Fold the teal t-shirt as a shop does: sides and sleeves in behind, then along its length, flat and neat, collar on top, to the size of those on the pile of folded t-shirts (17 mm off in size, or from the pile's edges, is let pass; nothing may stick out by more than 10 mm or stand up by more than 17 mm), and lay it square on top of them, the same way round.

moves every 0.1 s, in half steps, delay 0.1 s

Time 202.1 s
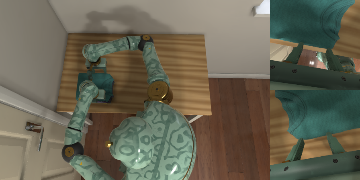C572 R436778370500600490400500503060e506734393 L438779328500600509600500496060e426723252

R501526499 L503526500
R501526499501500501500 L501526499
R501526499 L499526499
R501522499500500500497 L499524499499500501497
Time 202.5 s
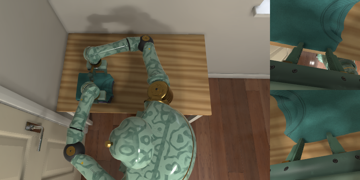C572 R436784370500600491400500503060e506736393 L438785329500600509600500496060e427726252

R501518499 L500518500
L503510500500500500500
hold
R500502500
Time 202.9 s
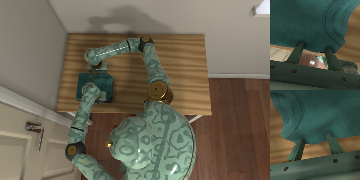C572 R437788370500600491400500503058e506737393 L438789329500600509600501496057e427729253

R500502500 L500500500
L500500500500500500503
R501500499500500500503
hold
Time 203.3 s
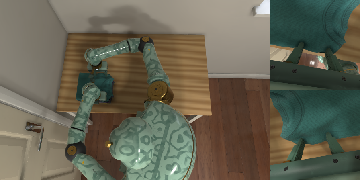C572 R436788370500600491400500503058e506737393 L438789329500600509600500496060e427729253

hold
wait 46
R500504500 L500504500
R500506500 L500506500
R500506500 L500506500
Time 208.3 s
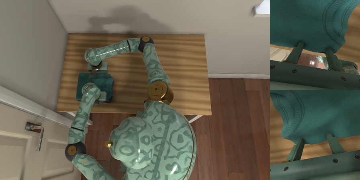C572 R437788370500600491400500503060e506738393 L438789329500600509600500496060e427729253

R500506500 L500508500
hold
R500506500
hold
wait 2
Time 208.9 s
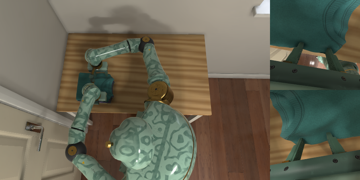C572 R437788370499600491400500503060e507738393 L438789329500600509600500496060e427729253

R500498500 L500498500
R500490500 L500490500
R500482500 L500482500
R501476499 L501476499503500500497
R501474499497500500497 L501472499
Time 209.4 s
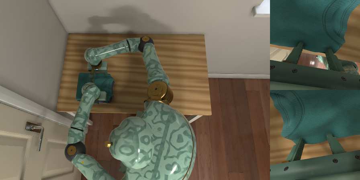C572 R436787370500600491400500503060e506737393 L438788329500600509600500496060e427728253

R500474500 L500474500503500500500
R500478500497500500500 L500478500503500500500
R500482500496500501500 L501482499503500500500
R496488501494500500500 L496486498506500500500
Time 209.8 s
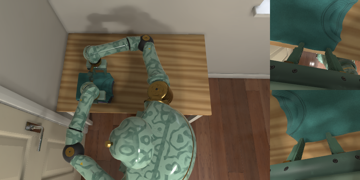C572 R436782370500599489400500503057e506735393 L438782329500599511600500496057e426725251

R491490503494500500500 L492490500507500499503
R483492502492500500503 L483492497508500500500
R477492505490500501500 L477494496508500500500
R476494506490500501500 L475494496510500499500
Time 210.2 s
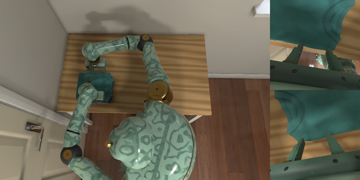C572 R434779370500599484400500503057e505734393 L436780328500599516600501496060e424725249

R476496506492500500500 L475494496510500499500
R477496505492500500500 L477496496508500500500
R481496504493500501500 L482498498506500500500
R491498503
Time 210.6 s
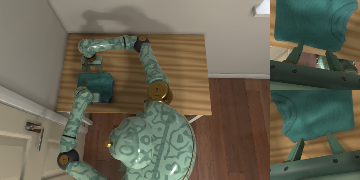C572 R429778372500597477400501503060e500735392 L431779328500597523600500496060e421727244

L497498500
hold
hold
R507502507497500500496 L501504501494500500500
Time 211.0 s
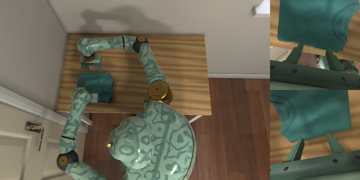C572 R428778372499597476400500503060e500735391 L429779328501597524600500496060e420727243

R514504515492500500492 L503510503487500501500
R519508520487500501500 L503514503484500501500
R523512522484500501500 L503514503484500501500
R524514516486500500500 L500516500489500500500
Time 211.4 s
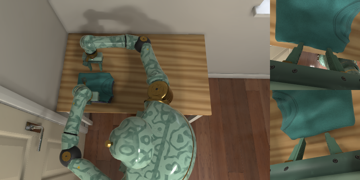C572 R431780376499595469400500503052e502736392 L429781328500599515600500496060e423726247

R522514512489500500500 L501518499494500500500
R520516506492500500500 L501522499496500501500
R518520502493500501497 L500524500
R520522501494502500500 L500522500
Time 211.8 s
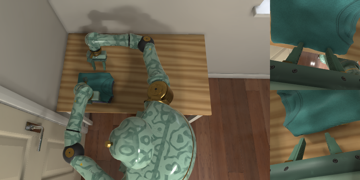C572 R435783378499592461400500502052e507737393 L429786328500600510600500496060e426728251

R518522499494500500500 L501520499499500499497
R513518499 L501514499497500500509
R510514499497500500500 L501510499
R506508497
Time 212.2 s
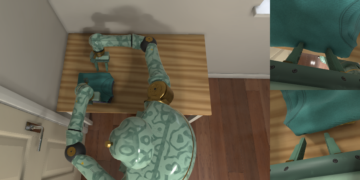C572 R438788378499591458400500503049e511738393 L429789329500600508600500496059e427730252

R502502496
R499498493
R499498490
R502500487
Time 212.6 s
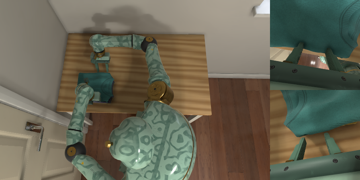C572 R439788377499591458400500503049e511739393 L429790328500600509600500496059e427730252

R500500486
R499498484
R499498484
R501500483
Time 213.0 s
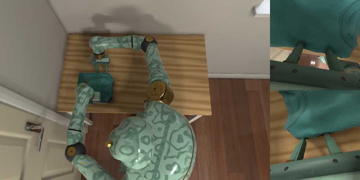C572 R438788374499591458400500503049e511739393 L429790328500600509600500496059e427730252

R502500484
R500498486
R500498489
R500500492
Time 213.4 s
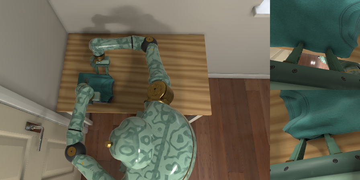C572 R439788371499591458400500503049e511739393 L429790328500600509600500496059e427730252

R500500494
hold
hold
R500498503
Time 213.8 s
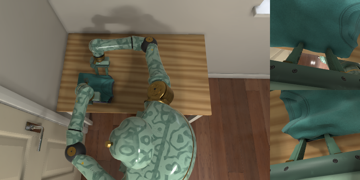C572 R439789370499591458400500503049e511739393 L429790328500600509600500496059e427730252

R500498506
R501498510
R501498513
R501498516
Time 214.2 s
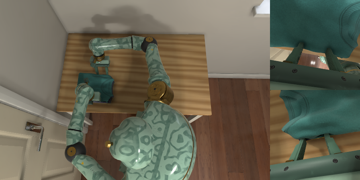C572 R439788371499591458400500503049e511739393 L429790328500600509600500496059e427730252

R501498516
R501498516
R501498516
R501498516
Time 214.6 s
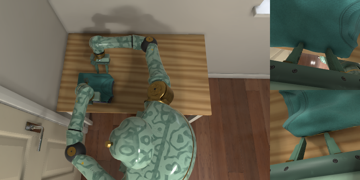C572 R439788375499591458400500503049e511739393 L429790328500600509600500496059e427730252

R501498513
hold
hold
hold
L500492500
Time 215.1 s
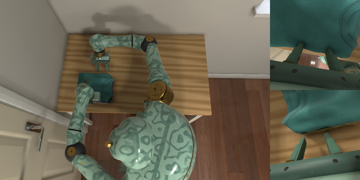C572 R439788377499591458400500503049e511739393 L429790328500600509600500496059e427730252

L500482500503500500500
R500498500 L501472499506500500500
R500498500 L500468497506500500500
L500472497506500500500
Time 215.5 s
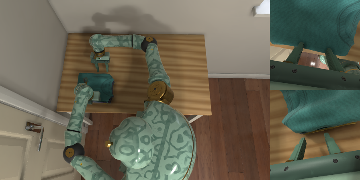C572 R439788377499591458400500503049e511739393 L429785328500599511600501496059e425729251

L500480497506500500503
L500488497510500499500
L500496494514500498506
L499500487520500498500
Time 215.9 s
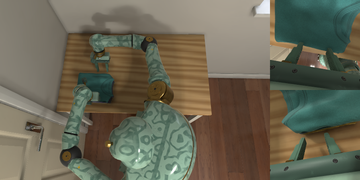C572 R439788377499591458400500503049e511739393 L429782328500599517600500496066e423727248

L498502483525500501507
L498502480530500500500
L498500477534500498508
L498500474537500498500
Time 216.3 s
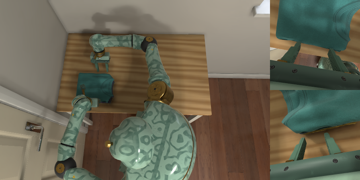C572 R439788377499591458400500503049e511739393 L429782324501593536600501496081e417732236

L499500473537500498508
L499500473537500498500
L498500472537500498506
L499500473535500500500
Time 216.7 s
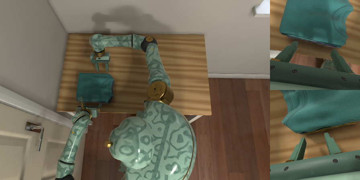C572 R439788377499591458400500503049e511739393 L429782319502580560600500496095e413743218

L499500476533500500505
L499500479527500499500
L499500482521500499500
L499500490513500499500
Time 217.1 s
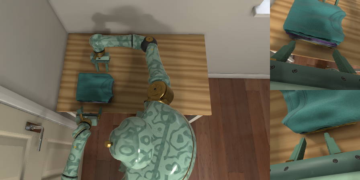C572 R439788377499591458400500503049e511739393 L429782314502564577600501496100e415754202

L500500497
hold
hold
R500488500503500500500
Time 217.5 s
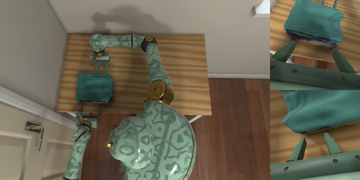C572 R439788377499591458400500503049e511739393 L429782313503561579600500496100e417757199

R499476499506500500497
R497468497508500500500
R496466496511500500500
R496470496513500499500
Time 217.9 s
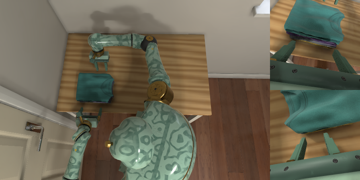C572 R438783377499593462400500503046e511737394 L429782313503561579600500496100e417757199

R495476494514500500500
R492486488516500499500
R491492478518500499500
R490494469520500501500
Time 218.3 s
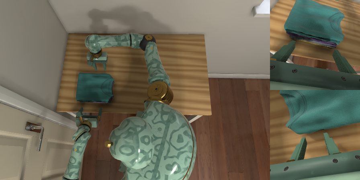C572 R437779375499596473400500503046e509735394 L429782313503561579600500496100e417757199

R489496461521500499500
R487496460521500499500
R489498461518500499500
R491498467516500499500
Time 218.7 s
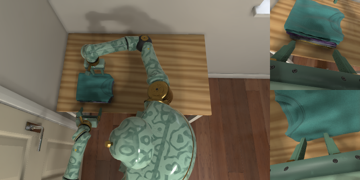C572 R434778367499599488400500503046e504735393 L429782313503561579600500496100e417757199

R495498477511498500500
R498502489506498500500
R500508497503500500500
R501516501
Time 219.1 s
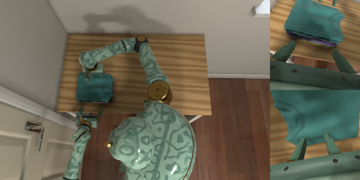C572 R433778363500600495400500503046e499734392 L429782313503561579600500496100e417757199

R503522500
R501526501
R501528501501500499500
R500526500503500500497
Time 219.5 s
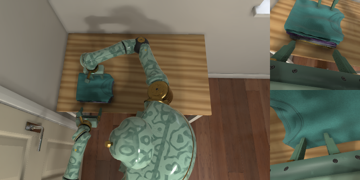C572 R433784363500600496400500503046e500737391 L429782313503561579600500496100e417757199

R501524499
R501518501
R501512501
hold
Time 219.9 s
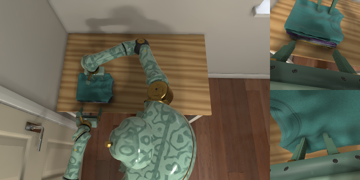C572 R433788364500600497400500503044e500739391 L429782313503561579600500496100e417757199

hold
R500506500499500499503
hold
hold
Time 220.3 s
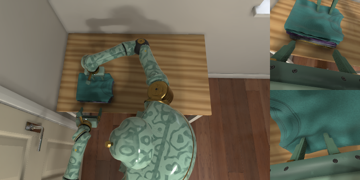C572 R433788363500600496400500503046e500739391 L429782313503561579600500496100e417757199

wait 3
R503496500
R503488500
R500480500
R500474500500500500497
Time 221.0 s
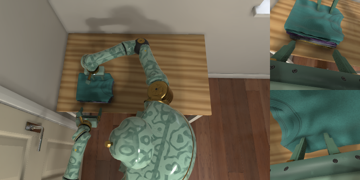C572 R433787364500600496400500503047e500739391 L428782313503561579600500496100e417757199

R500472500
R500472500
R501474499497500500500
R503478500
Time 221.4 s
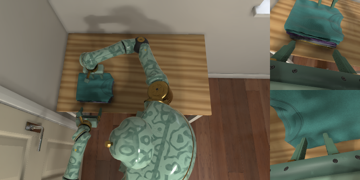C572 R433781363500600496400500503043e500736391 L429782313503561579600500496100e417757199

R501484504496500501500
R500486508492500500503
R501488518487500501500
R502488526484500501500
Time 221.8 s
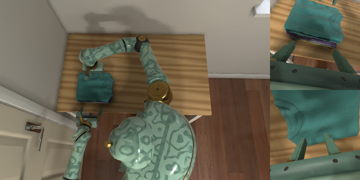C572 R433778365500600491400500503046e500734392 L429782313503561579600500496100e417757199

R502490531482500501500
R500490533479500501500
R502492534479500501500
R503492533482500501500
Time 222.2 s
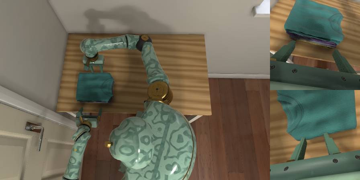C572 R433775372499597477400500503046e504734393 L429782313503561579600500496100e417757199

R502494528484500501500
R501494521487500501500
R500496511
hold
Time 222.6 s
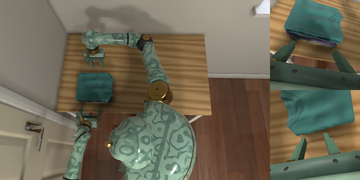C572 R433774377499594466400500502046e505734393 L429782313503561579600500496100e417757199

R501500499500500500500
hold
R503500500500502500497
R506508500499502499500 L506506503497498500500
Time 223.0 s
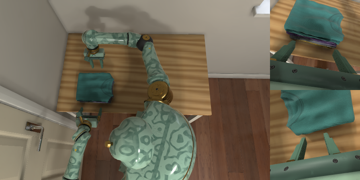C572 R433774377499594466400500503046e505734393 L429782313503561579600500496100e417757199

R511518500497500500495 L508512506
R516526502494500500500 L511516509494496500500
R517530501494500500496 L514518512493496501500
R517532501494500500500 L515520513493496501500
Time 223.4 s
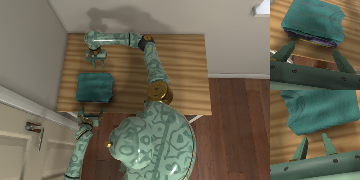C572 R435779378499593463400500503035e507735393 L430785315501564577600500498100e417758201

R517532501493500501497 L514520512494494500500
R517528501 L514518512494494500500
R516526499496500501500 L512516513493496501500
R511520498 L509512513494498500500
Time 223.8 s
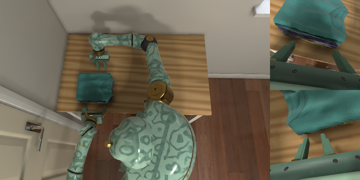C572 R439786378499592460400500503032e511737394 L433789317498567574600500502100e419760206

R507512499497500500500 L507508513496498498500
R506504497 L505502511
R503502494 L502500511499500501500
R502500490 L500498511499500501500
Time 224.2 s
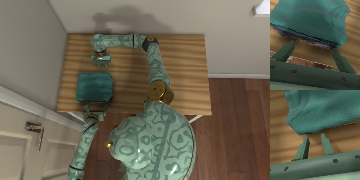C572 R440788377499591458400500503032e513738394 L434790320498569572600500503100e419760211

R500500486 L500498511
R502500484 L501498510499500499500
R501500483 L501500510
R501500483500500500497 L501500510
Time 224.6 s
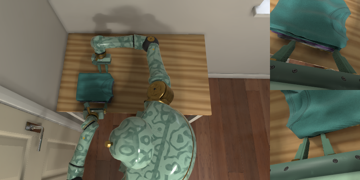C572 R440788375499591458400500503032e513739394 L434790323498570571600500503100e419760214

R499500484500500500496 L501500507
R500498489 L501498504499500501500
R502498493 L501498504
R502498496
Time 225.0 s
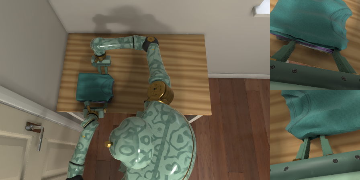C572 R440789372499591458400500503028e513739394 L434791324497571571600500503100e419759215

hold
R500498503 L500498494
R500498508500500500503 L500498492
R502498514 L499498487503500500500
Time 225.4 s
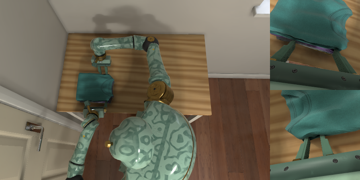C572 R440788372499591458400500503028e513739394 L434790324497571571600500503100e419759216

R502498520 L501498483
R501496521500500500497 L501496480
R501494521500500500505 L498496480503500500500
R502494520497500500500 L496494481
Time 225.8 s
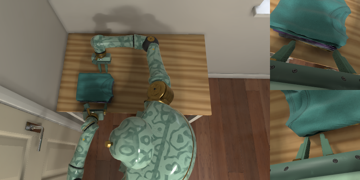C572 R440788376499591458400500503030e513738394 L434790320497570572600501503100e419760212

R501490518494500500512 L496490481506502500500
R499484517493500501500 L494482481506504500500
R499480517490500501513 L488478481508504500500
R499478517489500500500 L486476483508504500500
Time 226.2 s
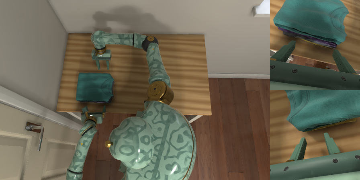C572 R440785380498589454400500503060e513738394 L432787317499567574600500501100e418760207

R498478516489500500509 L488476484508504500500
R498480513490500501500 L489478485508504500500
R500484508492500500500 L493482490506504500500
R501492504 L497490494
